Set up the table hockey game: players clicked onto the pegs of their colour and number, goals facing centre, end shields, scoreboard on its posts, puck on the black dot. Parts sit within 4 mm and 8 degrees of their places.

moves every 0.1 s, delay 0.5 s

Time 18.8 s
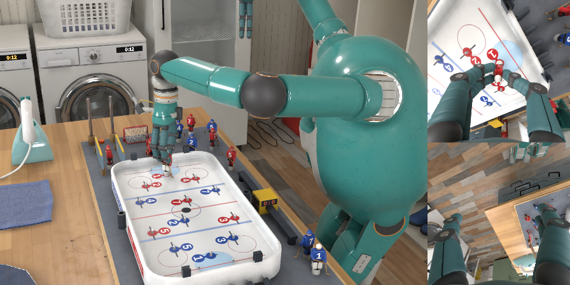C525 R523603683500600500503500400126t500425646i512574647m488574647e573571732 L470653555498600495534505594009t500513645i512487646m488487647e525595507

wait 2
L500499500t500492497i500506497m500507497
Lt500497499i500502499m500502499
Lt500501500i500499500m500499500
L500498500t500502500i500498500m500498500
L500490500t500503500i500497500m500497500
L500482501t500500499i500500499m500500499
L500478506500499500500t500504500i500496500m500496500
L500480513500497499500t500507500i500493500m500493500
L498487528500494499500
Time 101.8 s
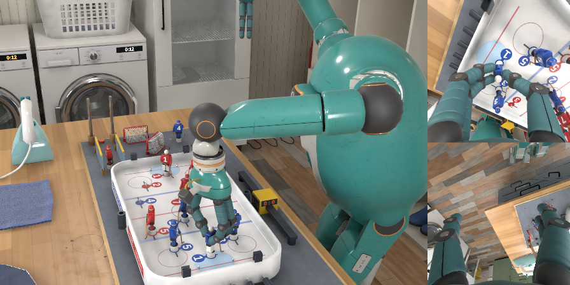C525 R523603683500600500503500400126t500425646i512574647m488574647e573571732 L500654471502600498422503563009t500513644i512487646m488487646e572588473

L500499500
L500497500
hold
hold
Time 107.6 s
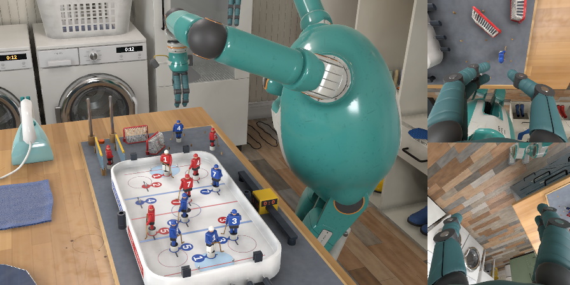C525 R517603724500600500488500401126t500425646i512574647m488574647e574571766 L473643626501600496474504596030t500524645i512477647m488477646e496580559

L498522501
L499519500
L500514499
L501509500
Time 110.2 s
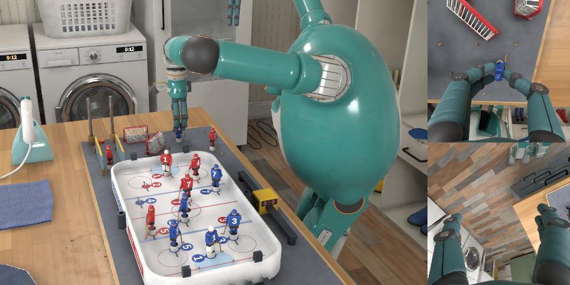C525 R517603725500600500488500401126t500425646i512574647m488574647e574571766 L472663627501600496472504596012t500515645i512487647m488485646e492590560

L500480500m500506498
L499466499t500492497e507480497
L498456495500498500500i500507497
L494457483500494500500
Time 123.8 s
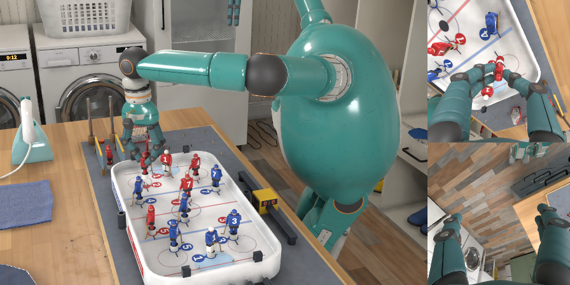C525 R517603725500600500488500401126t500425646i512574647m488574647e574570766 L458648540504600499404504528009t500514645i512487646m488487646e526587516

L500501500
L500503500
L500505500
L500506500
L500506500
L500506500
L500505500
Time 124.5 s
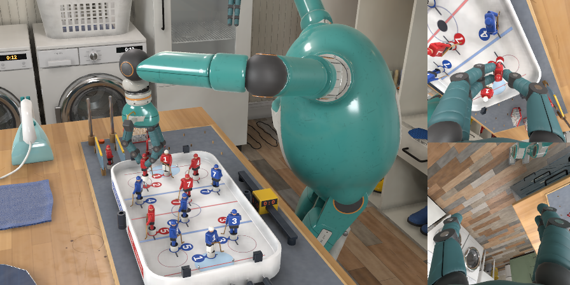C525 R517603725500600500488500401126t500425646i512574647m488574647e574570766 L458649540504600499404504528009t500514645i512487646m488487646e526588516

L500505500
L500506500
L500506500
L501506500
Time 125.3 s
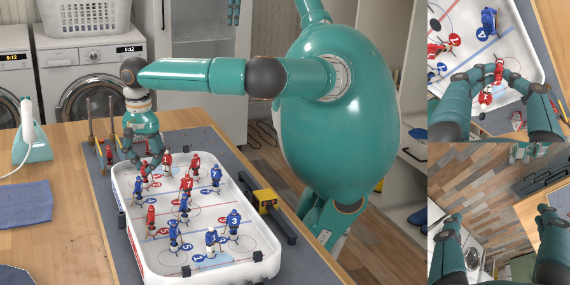C525 R517603725500600500488500401126t500425646i512574647m488574647e574570766 L458653539504600499404504528009t500513645i512487646m488487646e526589515

hold
hold
hold
hold
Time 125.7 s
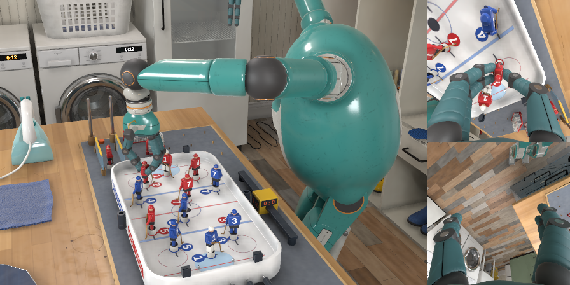C525 R518603725500600500488500401126t500425646i512574647m488574647e574570766 L458654539503600499404504528009t500513645i512487646m488487646e526589515

L500499500
L500498500
hold
hold
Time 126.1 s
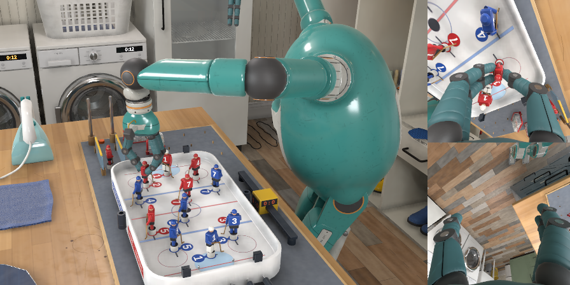C525 R517603725500600500488500401126t500425646i512574647m488574647e574570766 L458654539503600499404504528009t500513645i512487646m488487646e526589515

hold
Lt500495498i500504499m500504498
L500500500t500499500i500500499m500501500
Lt500502500i500498500m500498500
L500498500500500499500t500503500i500497500m500497500
L500491500t500504500i500496500m500496500
L500482501t500499500i500501500m500500499
L499478504500499500500t500503500i500497500m500497500
L496480510500497500500m500498500
L489486523500492500500
L482493537500488500500t500502500
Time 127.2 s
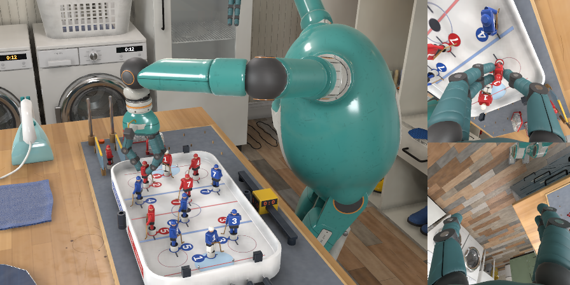C525 R517603725500600500488500401126t500425646i512574647m488574647e574570766 L458653539504600499404504528014t500516645i512485646m488485647e526589515

L478498548500485499500
L475499555500482499500e465497534
L475500556500481500500
L475501556500482500500
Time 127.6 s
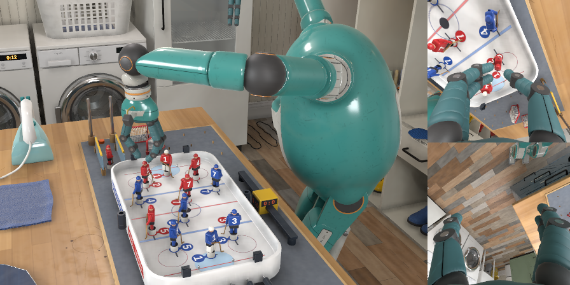C525 R517603725500600500488500401126t500425646i512574647m488574647e574570766 L458645542504600499404504526019t500518645i512483646m488482646e525587517

L475504555500482499500
L476508553500482499500
L481517543500486500500
L486525531500490501500
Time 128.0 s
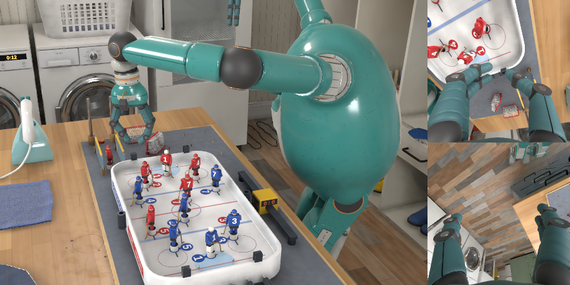C525 R517603725500600500488500401126t500425646i512574647m488574647e574570766 L448643561505600501400505504022t500520645i512481646m488481646e512586528

L492525517500494501500
L497520506500497500500
L500513501
L500508500
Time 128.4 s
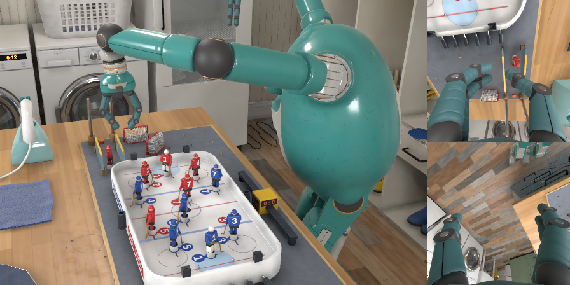C525 R517603725500600500488500401126t500425646i512574647m488574647e574570766 L437644585506600502403507477022t500520645i512481646m488481646e498588547

L500504500
hold
hold
hold
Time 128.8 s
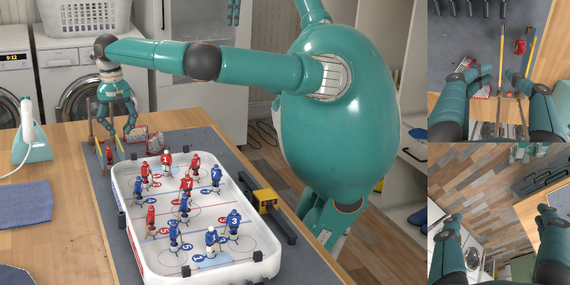C525 R517603725500600500488500401126t500425646i512574647m488574647e574570766 L433654594506600502406506467022t500520645i512481646m488481646e493593554

hold
L500508498t500498500i500502500m500501500
L500516496500499500500t500494498i500504499m500504499
L500519496t500499500i500501500m500501500
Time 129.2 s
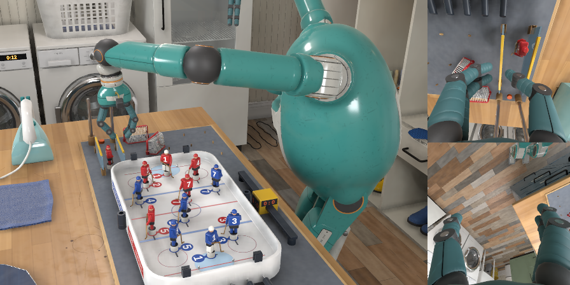C525 R517603725500600500488500401126t500425646i512574647m488574647e574570766 L433656594506600502406506467022t500520645i512481646m488481646e493594554

L499517499t500496499i500503499m500503499
L500513501t500497501i500504501m500504501
L501508500
L500503500t500497501i500504501m500504501
Lt500496500i500505500m500505500
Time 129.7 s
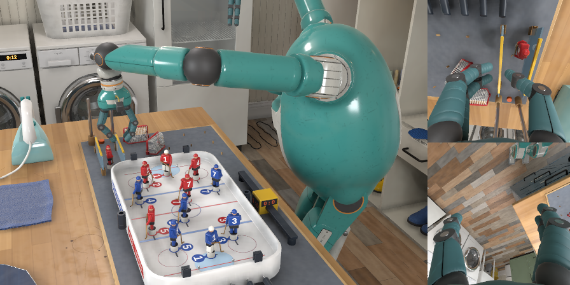C525 R517603725500600500488500401126t500425646i512574647m488574647e574570766 L433660593506600502406506466019t500518645i512482646m488482646e493596554

Lt500495500i500506500m500506500
Lt500495500i500506500m500506500
Lt500495500i500506500m500506500
Lt500499499i500502499m500502499
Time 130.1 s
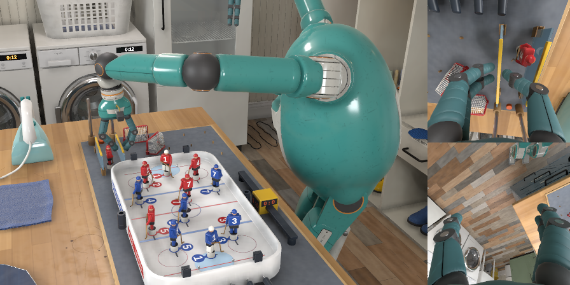C525 R517603725500600500488500401126t500425646i512574647m488574647e574570766 L433665593506600502406506466011t500514645i512486647m488486647e493598553

Lt500496498i500503498m500503498
Lt500493496i500506497m500505497
Lt500491496i500506497m500506497
hold
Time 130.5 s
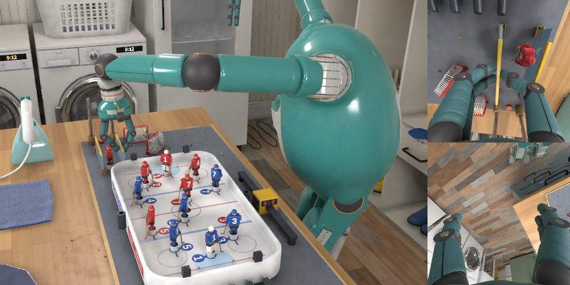C525 R517603725500600500488500401126t500425646i512574647m488574647e574570766 L433666593506600502406506466002t500510646i512491647m488491647e493598553

L500498500i500507497m500506497
L500491500
L500480500
L500465500
L501454499500502500500
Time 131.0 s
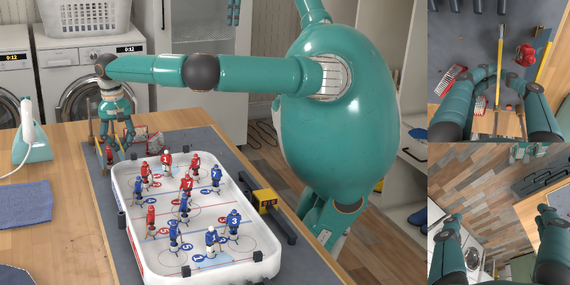C525 R517603725500600500488500401126t500425646i512574647m488574647e574570766 L433666593506600502406506466000t500509645i512493647m488493647e493598553

L506454495500509500500e507475497
L512460491500518501500
L518475486500527501500
L522487483500533501500
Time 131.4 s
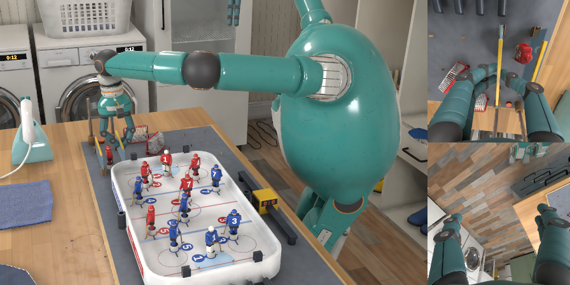C525 R517603725500600500488500401126t500425646i512574647m488574647e574570766 L433661593506600502406506466000t500509645i512493647m488493646e493596553

L525496482500536500500
L526499482500537500500
L525500482500537500500
L525500481500537499500
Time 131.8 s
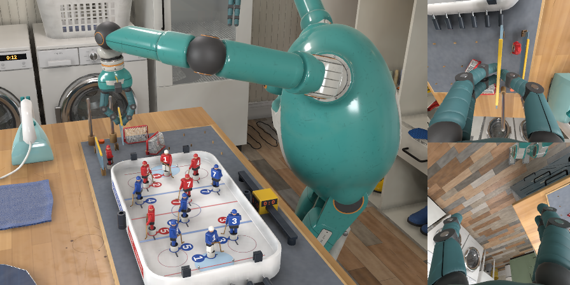C525 R517603725500600500488500401126t500425646i512574647m488574647e574571766 L436643591505600502402505480000t500509645i512493647m488493646e496587551

L526500481500537499500
L525500482500537499500
L522502484500534499500e518498482
L519504487499528499500
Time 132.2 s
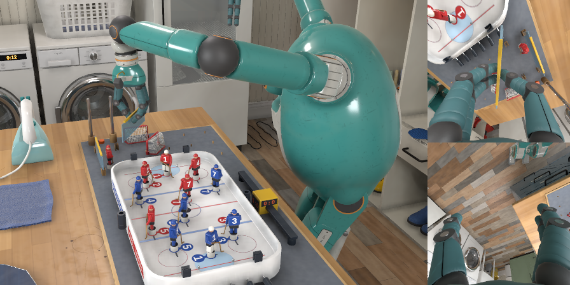C525 R517603725500600500488500401126t500425646i512574647m488574647e574571766 L446639583504600499405504532000t500509645i512493647m488493646e503585539

L514505490499520499500
L509507494500513499500
L504507497500507499500
L501506499
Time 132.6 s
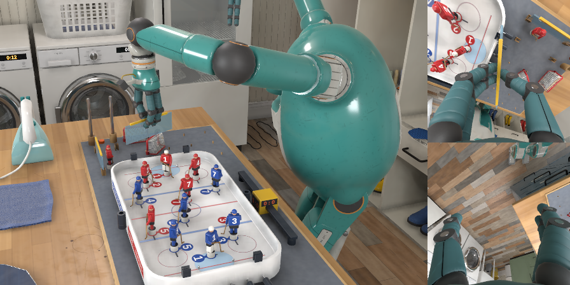C525 R517603725500600500488500401126t500425646i512574647m488574647e574571766 L458639575503600496437504578000t500509645i512493647m488493646e512585528

L500504500500500500500
hold
hold
hold
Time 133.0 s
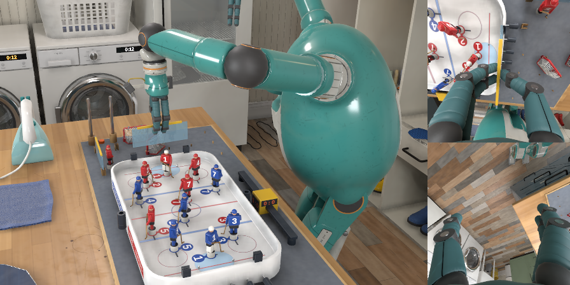C525 R517603725500600500488500401126t500425646i512574647m488574647e574570766 L464642571502600495465506594000t500509645i512493647m488493646e517585523

hold
L500501501
L500503501499499501500
L500504502
